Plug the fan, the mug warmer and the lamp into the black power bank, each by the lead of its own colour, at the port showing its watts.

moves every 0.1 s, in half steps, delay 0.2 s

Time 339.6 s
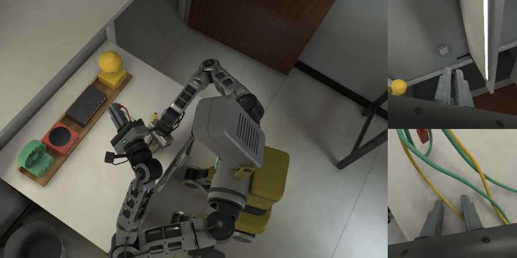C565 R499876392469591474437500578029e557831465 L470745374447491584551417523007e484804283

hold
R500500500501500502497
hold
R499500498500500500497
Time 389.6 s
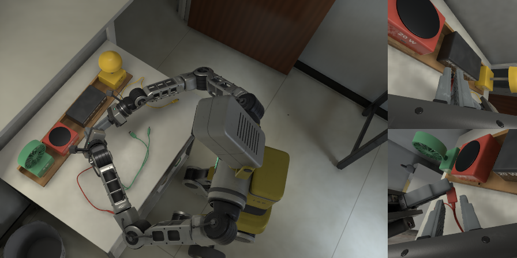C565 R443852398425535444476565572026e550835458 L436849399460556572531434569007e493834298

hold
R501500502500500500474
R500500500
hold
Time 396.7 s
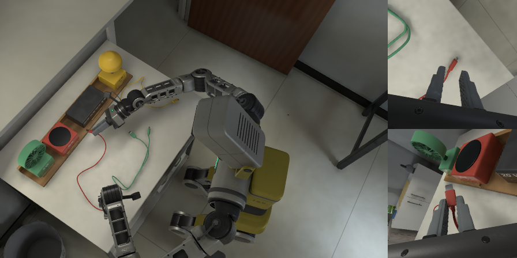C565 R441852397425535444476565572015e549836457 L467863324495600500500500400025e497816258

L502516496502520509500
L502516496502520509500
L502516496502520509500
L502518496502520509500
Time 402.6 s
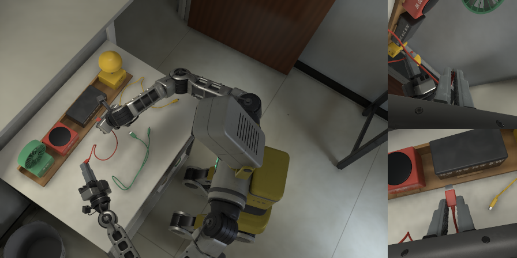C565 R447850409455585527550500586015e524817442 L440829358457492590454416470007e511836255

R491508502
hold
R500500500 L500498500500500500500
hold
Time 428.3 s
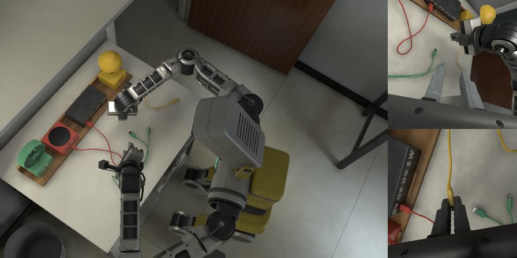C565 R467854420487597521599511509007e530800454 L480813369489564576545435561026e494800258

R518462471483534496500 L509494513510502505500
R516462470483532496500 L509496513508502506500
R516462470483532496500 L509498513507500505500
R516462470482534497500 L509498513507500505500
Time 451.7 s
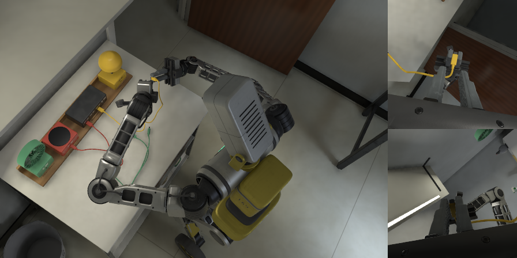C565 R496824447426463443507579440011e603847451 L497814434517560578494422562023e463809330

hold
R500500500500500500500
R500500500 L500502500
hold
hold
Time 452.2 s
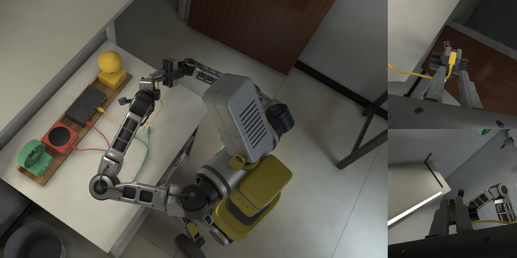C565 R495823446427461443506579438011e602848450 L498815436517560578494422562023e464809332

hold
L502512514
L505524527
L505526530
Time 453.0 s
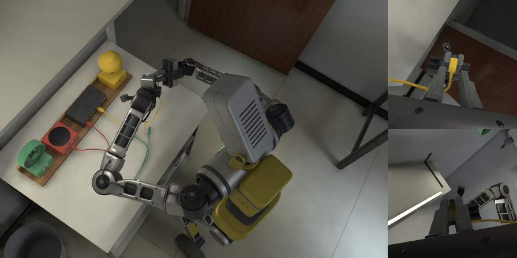C565 R495823446427462443506579438011e602848450 L499820443517560578493421561023e465812337

L501502504
hold
hold
L500500500500500500477
hold
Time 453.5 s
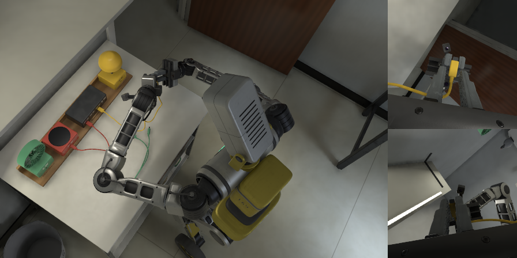C565 R495823446427462443506579438011e602848450 L500822445517560578493421561023e466813338

hold
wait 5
R500500500500500500515
R500500500500500500512
hold
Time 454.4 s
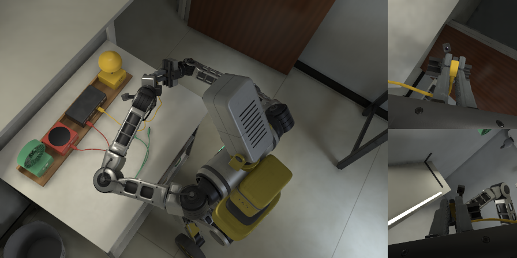C565 R495823446427462443507579439012e602848450 L500822445517560578494421561012e466813338

hold
hold
hold
R508504506
R520510517
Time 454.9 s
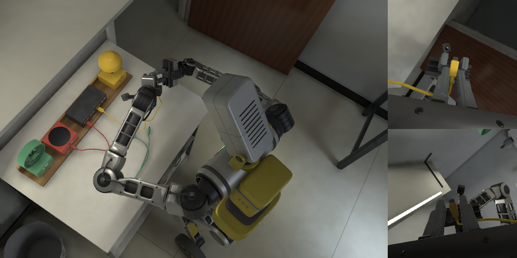C565 R495823446427462443507579439023e602848450 L500822445517560578493421561012e466813338

R530516525
R531516523
R529512518504498499517 L496504501497500505500
R525506513510500496500 L490512506489502515500
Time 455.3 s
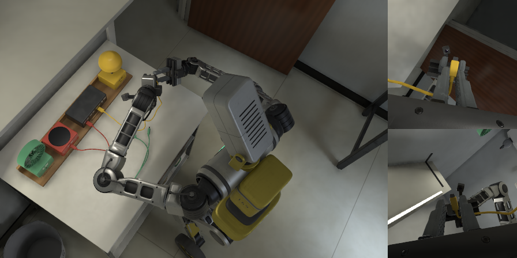C565 R501826451427462443507579439023e606848451 L500822445517560578493421561012e466813338

R521498508517500495500 L485522510483504523500
R517492504525500492500 L482526510480504528500
R516488500529500491500 L479526510479504531500
R517488498530500489500 L478526511479506531500
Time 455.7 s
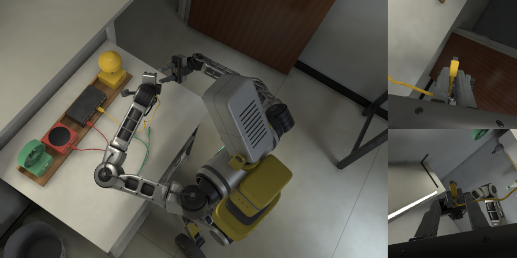C565 R505826453426472439510585449040e611844454 L497826446509570571507429570012e467809343

R518488500530500489500 L478526511479506531500
R517488501530500489500 L478526508479504531500
R517488501530500489500 L477526510479504531500
R518488503530500489500e524456524 L475526511478506530500
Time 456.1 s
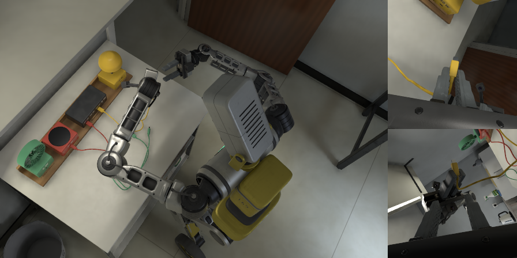C565 R509824453424490435516593467040e615839459 L493831449496579561523442578012e469805349

R518488503528500489500e523454523 L476526513477506531500
R518486503528500489500 L476528513478504533500
R517488501530500489500 L476528513479504531500
R517488501530500489500 L474526512481506530500
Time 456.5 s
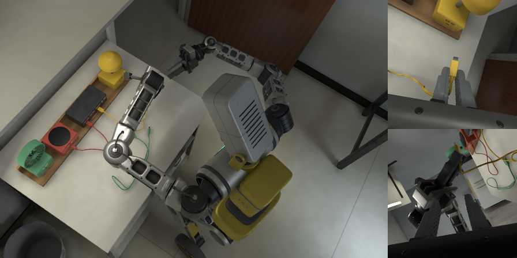C565 R513821453424513436525596491040e621827465 L487837452476586546539466585012e474799360

R518486503530500489500 L474526512479506531500
R520488504530500489500 L475526514479506531500
R520488504529500491500 L473528515481504527500
R518488503529500491500 L470532518487502519500
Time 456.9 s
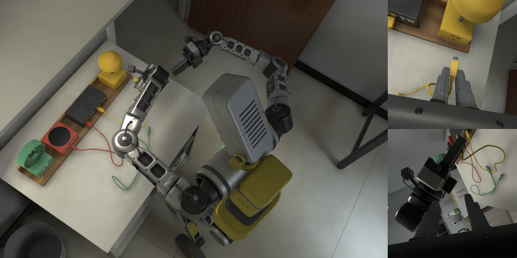C565 R517818454426534442533594513040e624819467 L481844454458584534548490587012e480797368

R515488502526500490500 L470538521494502511500
R512490505522500492500 L469544522
R508494503514500495500 L475536517
R504498502
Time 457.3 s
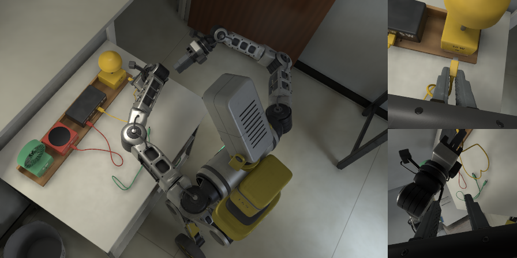C565 R520815454429550450539587531040e626813469 L474852459450582529550500587012e486800373

L498502501
hold
L500500500
hold
L500514503
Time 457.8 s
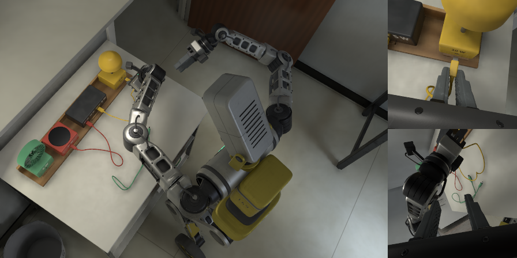C565 R521815455429551451540586533040e626812469 L473854460450582529550500586012e486801373

L498538507
R500500500 L498558510
L496564511
L495556512
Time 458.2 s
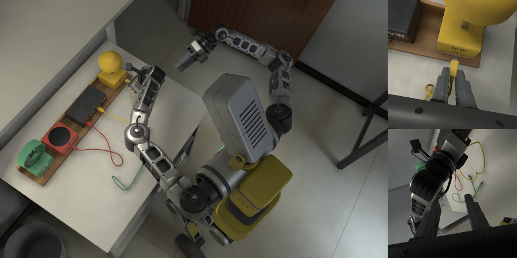C565 R521815455429551451540586533040e626812469 L472861461450582529550500587012e488805375

L489540512
L486522512
L482508510
L487504509
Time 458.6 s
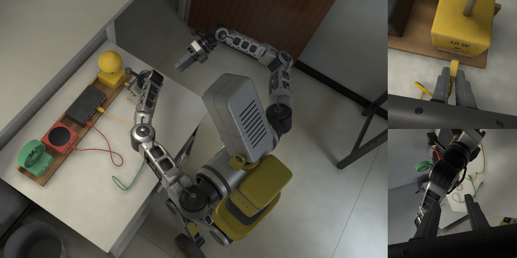C565 R521815455429551451540586533040e626812469 L470870464450582529550500587012e493810377

L493502504
hold
hold
L498498501
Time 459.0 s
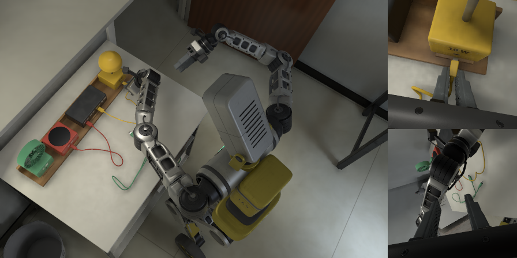C565 R521815455429551451539586533040e626812469 L469871465450582529550500586012e494811378

hold
L495500504
L493500504
L491500505
L488498505
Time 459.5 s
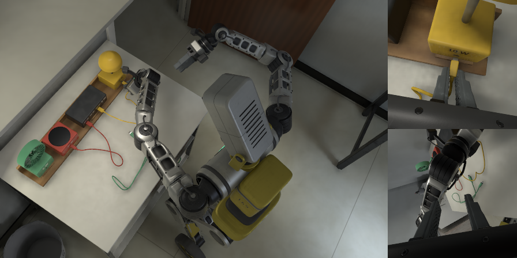C565 R521815455429551451540586533040e626812469 L468871465450582529550500586012e495811379

hold
hold
L494498502
hold
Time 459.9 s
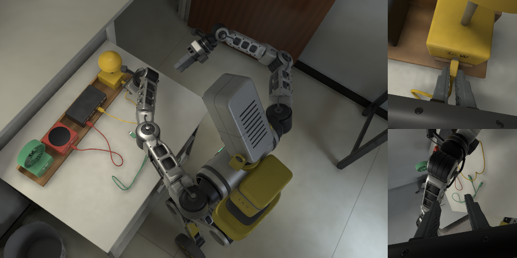C565 R521815455429551451539586533040e626812469 L467871466451582529550500586012e496811380

hold
L488498505
L485498508
L485498508
L487500506
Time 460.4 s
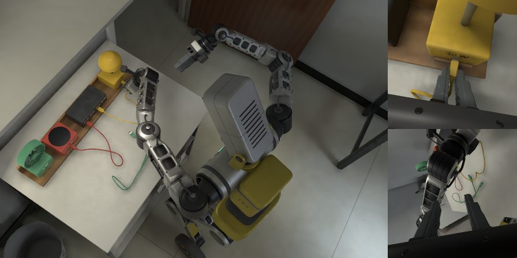C565 R521815454429551451539586533040e626812469 L467871466451582528550500587012e498811380

L488500505
hold
hold
L496498501
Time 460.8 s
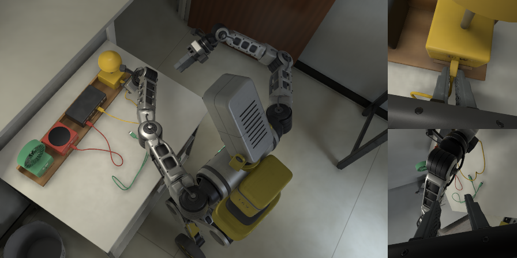C565 R521815454429551451539586533040e626812469 L466871467451582529550500587012e498811381

L499498498
L503498497
hold
L504498499
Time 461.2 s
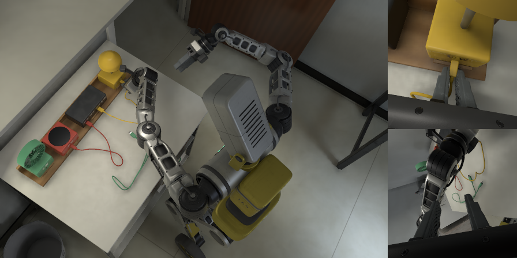C565 R521815455429551451540586533040e626812469 L466871467451582529550500586012e497811380

hold
hold
L504498499500500500514
L504498499500500500508
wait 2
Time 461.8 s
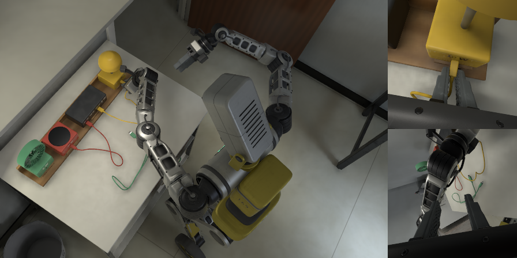C565 R521815455429551451540586533040e626812469 L466871466450582529550500586025e497811380

hold
hold
L506492498
L516474491
L522460486
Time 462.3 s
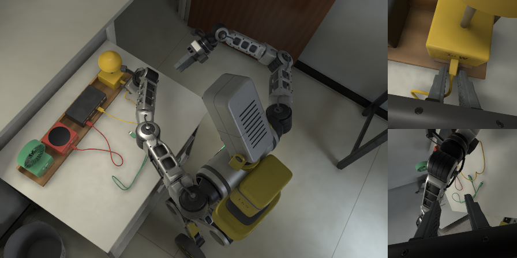C565 R521815455429551451539586533040e626812469 L466870466450582529550500586020e496811380

L524458485
L525458483
L524454485
L523440480e479474489
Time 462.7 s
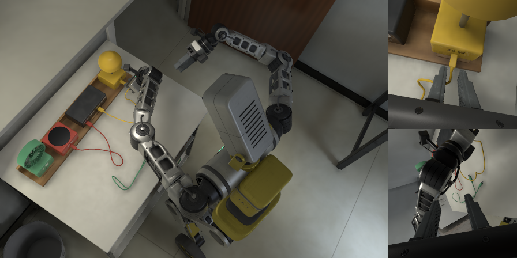C565 R521815455429551451539586533040e626812469 L471862463450582529550500586020e490805376

L523422477
L524410473
L525406470
L523404472
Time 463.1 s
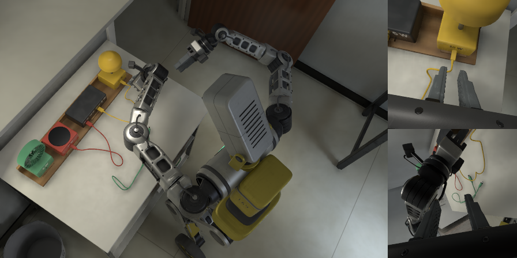C565 R521815455429551451540586533040e626812469 L477847459450582529550500586020e485797372

L524404473
L523412475
L518428479
L511454485
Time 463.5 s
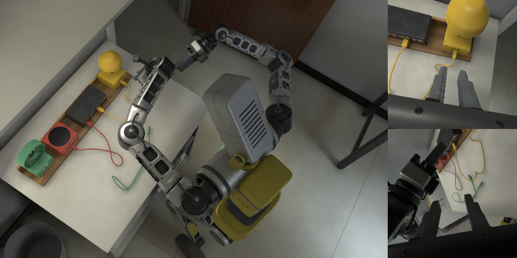C565 R521815455429551451539586533040e626812469 L481829453450581530550499586020e483788370

L505480496
L500496500
hold
hold
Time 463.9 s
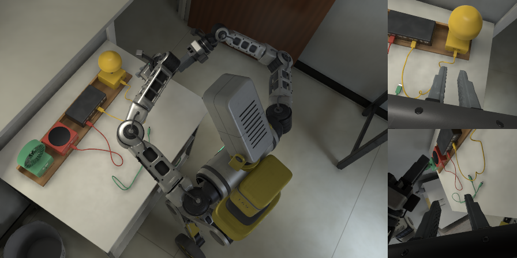C565 R521815455429551451539586533040e626812469 L484818450450582529550500586020e483783368

B500500504
B500500515
B500500531
R497500497 L497500497 B500500547
B500500558
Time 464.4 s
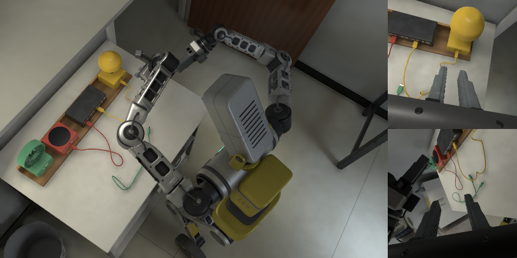C565 R518815453431551449538586534040e621812471 L481818447449582528548500588020e482783364

B500500565
L500500500 B500500568
B500500567
B500500562
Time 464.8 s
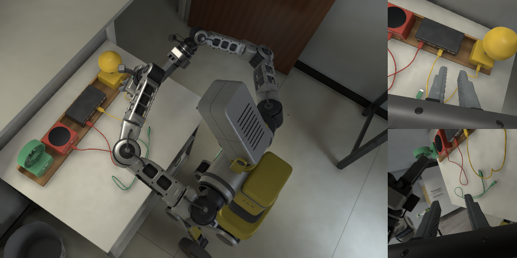C565 R500815439441551437532586540040e596812476 L465818426445582518531500595020e481783344

R500500500 B500500553
B500500539
L501500502 B500500523
L500500503498500501500
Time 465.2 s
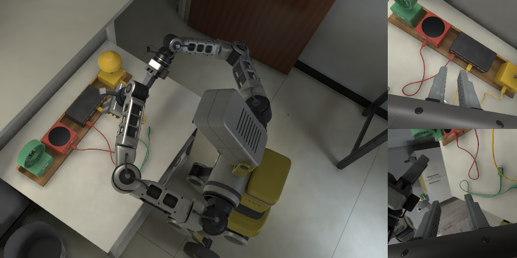C565 R485815422453551428524586546040e576812476 L453818404443582508514500599020e483783327

R501500504 L501500504
hold
hold
hold
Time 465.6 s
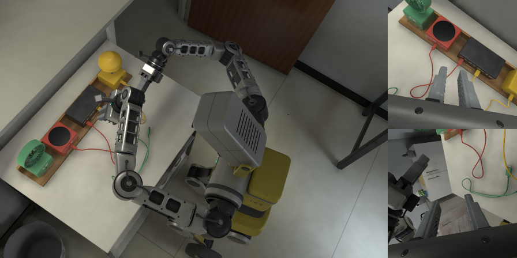C565 R483815420455551427523586546040e574812476 L452818401442581506511500599020e483783326

R505512503503508492483 L500500500500504500500
R514522507508518485500 L501500502500508500500
R518528508510524481500 L501500502499510498500
R518532508511526477500 L501500502499512498500
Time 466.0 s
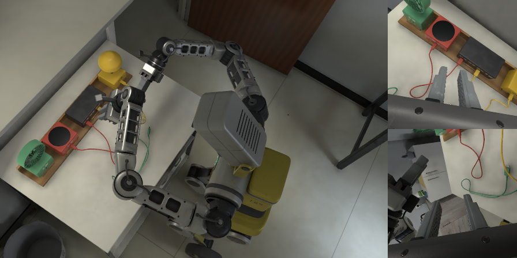C565 R484816421455553428526585546024e575812476 L452818401442581507512500599020e483782326

R519534510511526477500 L500500503500514497500
R521534508511526477500 L501500502500516497500
R521534508513526475500 L501500502499516498500
R519532510512526474500 L500500503500514500500
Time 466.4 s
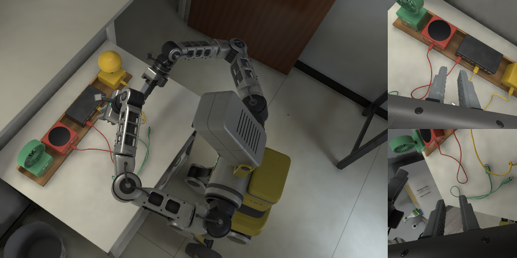C565 R489824423452568444551573545023e580808478 L452818402445582512523501597020e482783323

R517532507510528475500 L500502503500514500500
R513532499511528477500 L501500502499516498500
R509532495511526477500 L501500502500516497500
R505530490511526477500 L501500502500514497500
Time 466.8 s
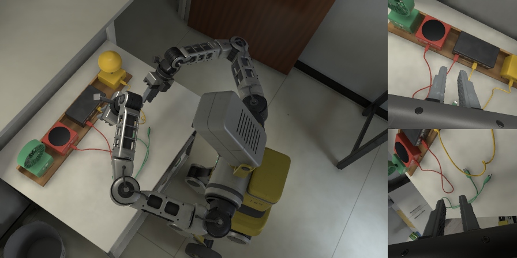C565 R492830424455579458569560540023e579807478 L452818402446582518532501595020e482783321

R502530487513526475500 L501502502499514498500
R500530484513526475500 L501500502499514498500
R498530483511526477500 L501500502499516498500
R500528484511528477500 L501500502499516498500
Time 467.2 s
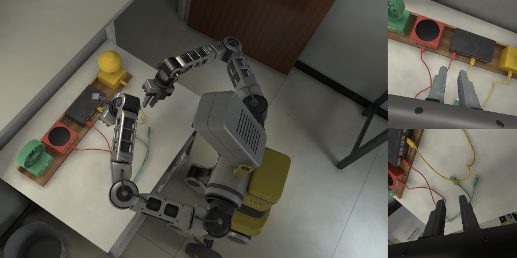C565 R493838422465591476587541527023e568806475 L452818403450584524544501590020e481784318

R500528484511528477500 L501502502500514497500
R501528483511526477500 L501500502502514499500
R501530483511526477500 L501500502500514500500
R501532483511524477500 L503500503499514498500
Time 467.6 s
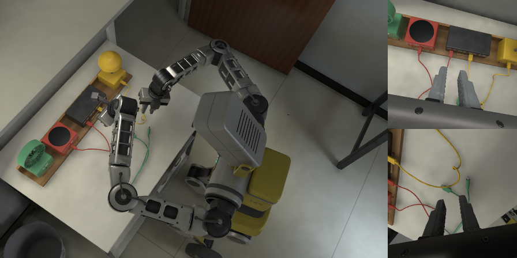C565 R493844419477597488596525513023e559807471 L453818403454584528553501585020e480785316

R501544486510520481500 L501500502499514498500
R499558490507516486500 L500500500499512498500
R500564494503510492500 L501500502500508500500
R500558497 L501500502500506500500
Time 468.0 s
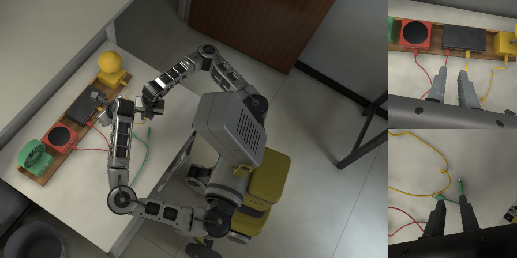C565 R493851415492600499600508496023e549808465 L453818403458585532562500579020e480785315

R500534500
hold
hold
R502500499
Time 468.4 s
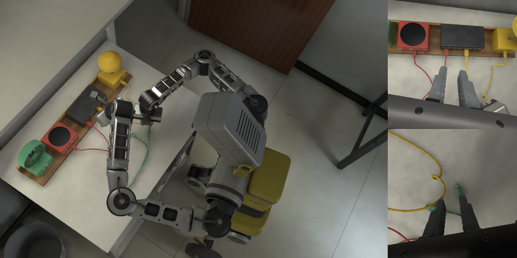C565 R493863415496600501600504492023e548813463 L453818403460585534565501576020e480786314

R503506500
R508526503500498500500
R517548507500496500500
R515550505
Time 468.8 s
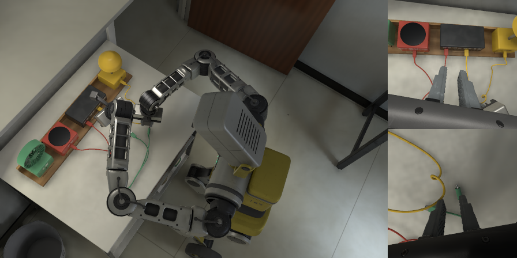C565 R494864415496600501600504492023e548813463 L453818403460585534565501576020e480786314

R508540503
R501532502
R500528500
R499516498
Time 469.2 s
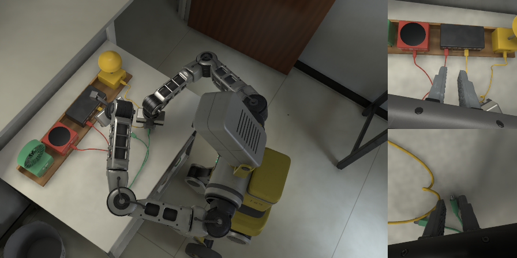C565 R496874416496600501600504494023e551817464 L453818403460585534565501576020e480786314

R500506500
hold
R500502500500500500477
hold
hold
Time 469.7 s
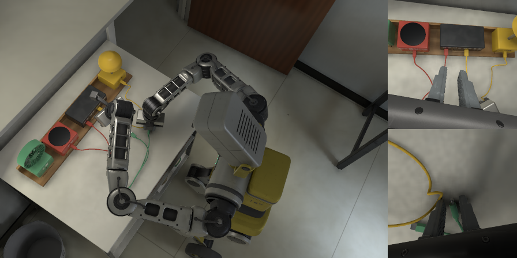C565 R496877416496600501600504494023e552819464 L453818403460585534565501576020e480786314

hold
hold
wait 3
R503476500 L499482493505502496505
R503448500 L498460483512504492500
